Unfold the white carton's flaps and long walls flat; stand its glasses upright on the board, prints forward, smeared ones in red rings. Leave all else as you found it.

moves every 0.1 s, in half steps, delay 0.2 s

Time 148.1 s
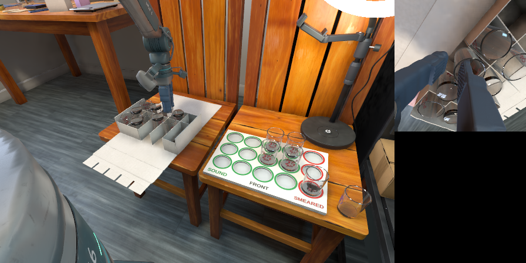C538 R459610422499600490490490401022e448482358

R499496497
hold
hold
hold
hold
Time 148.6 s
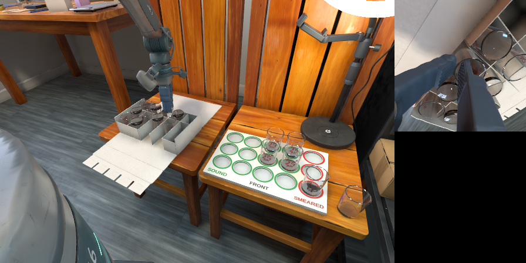C538 R459610422499600490490490401009e448482358

R499496497
R499494497
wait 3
R499460497
R499420497
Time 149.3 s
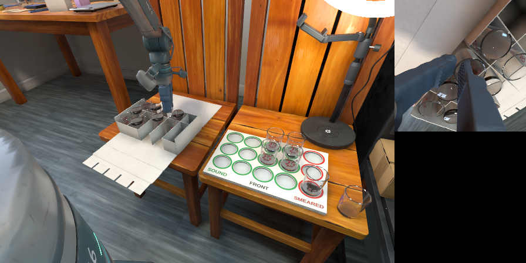C538 R459610422499600490490490401009e448482358

R502390501
R509390493
R539408476497498501500
R573436459493496502500
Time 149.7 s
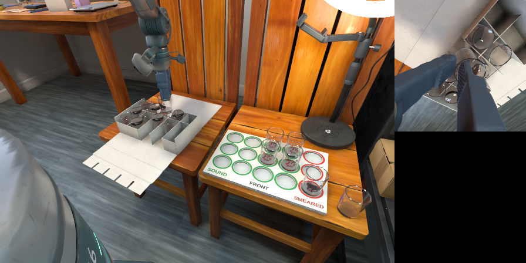C538 R459594422499600491490491401009e448470357

R601468446492496503500
R612488442492496503500
R616500437493496502500
R616502437495496502500
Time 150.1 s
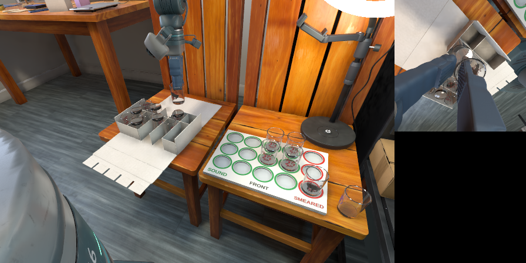C538 R476582413497599487493487401009e456457352

R615500439497496503500
R615500439497496503500
R615500439
R615502439500496500500
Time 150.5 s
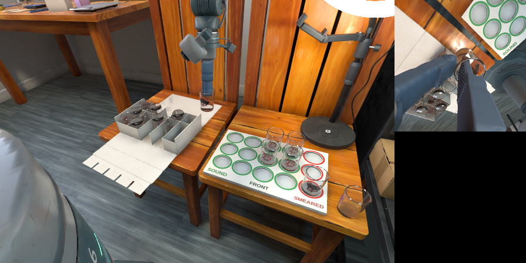C538 R497583402495599484496484401009e471457346

R615500439502496501500
R616500441502496501500
R616500441503496499500
R616502441503496497500
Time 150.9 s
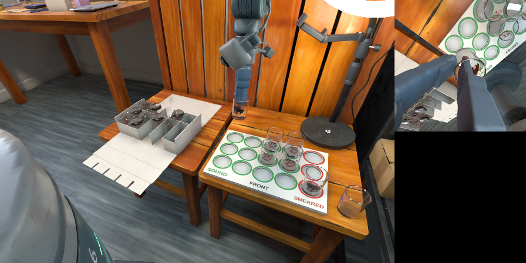C538 R525584388494599484499484401009e485459339

R617500439504496495500
R616500441506494496500
R614502441506494496500
R612506442505494493500
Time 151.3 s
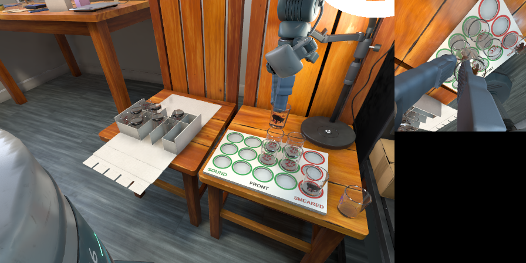C538 R551585376496599487502487401009e498464330

R590530453503494493500
R563556468503496493500
R530572483
R508566497
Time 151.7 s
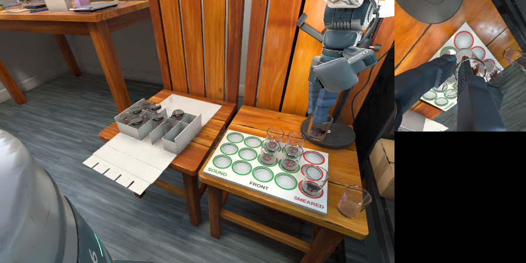C538 R572590365499599490506490401009e509473321

R497540501
hold
hold
hold
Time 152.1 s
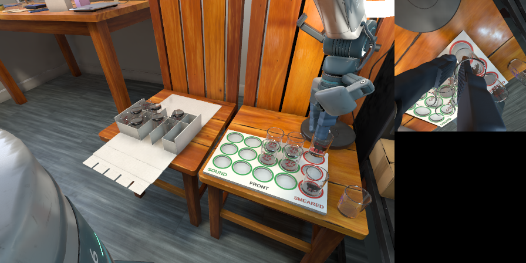C538 R575602364500599490506490401009e511486321

hold
hold
R497518501501498498500
R499536504500496496500
R497538501500498496500
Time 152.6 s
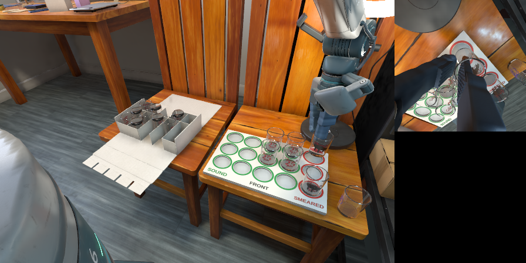C538 R575602364501600490506490401009e511486321

R499520502
R498506499
hold
hold
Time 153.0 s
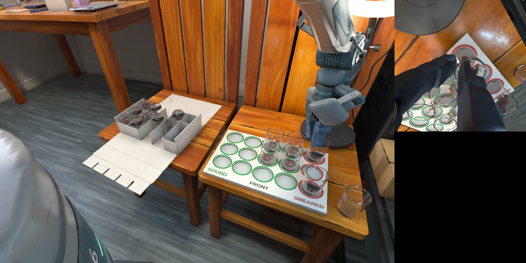C538 R575609365503599490507490401009e510492321

R499498497500500500508
hold
hold
hold
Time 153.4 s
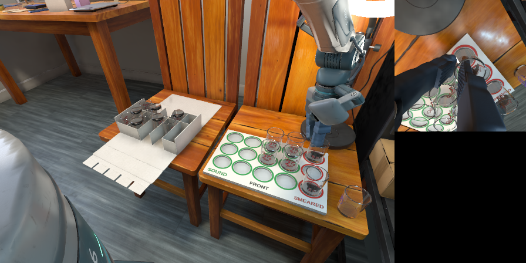C538 R575609365503599490507490401009e510492321

hold
hold
R498494495
R498488493
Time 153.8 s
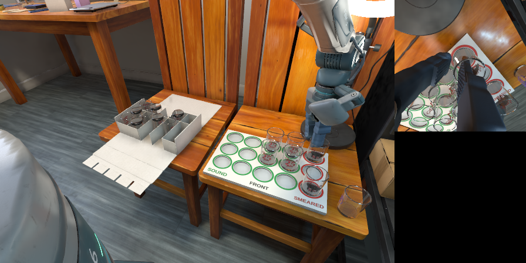C538 R575609365503599490507490401017e510492321

R498460495
R491434501500504500500
R460432515500518500500
R423452529499534502500
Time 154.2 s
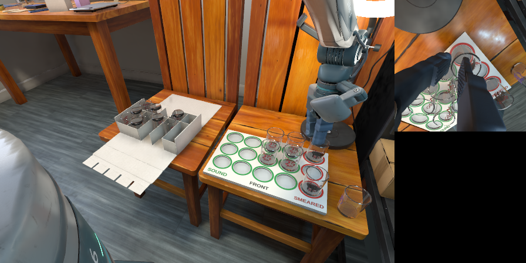C538 R574606364503599490507490401017e510488321

R399474541499544502500
R391488545498550499500
R387496545498552499500
R389496546498552499500
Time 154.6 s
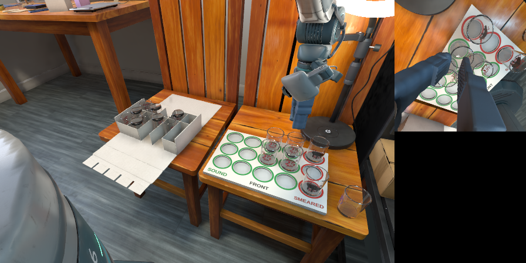C538 R558596371501599489481490402017e505472326

R389496546499550497500
R387498545500550496500
R388496548501550496500
R389496546501550496500
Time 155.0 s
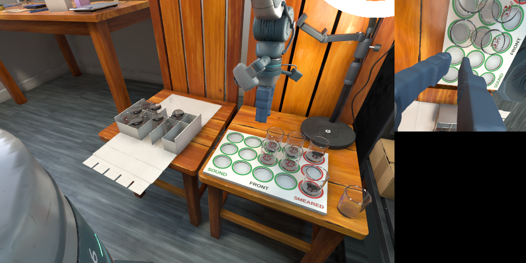C538 R534596381499599488446489416017e494465334

R391496546504550495500
R389496546504550495504
R388496548504548495500
R390498548506548496514
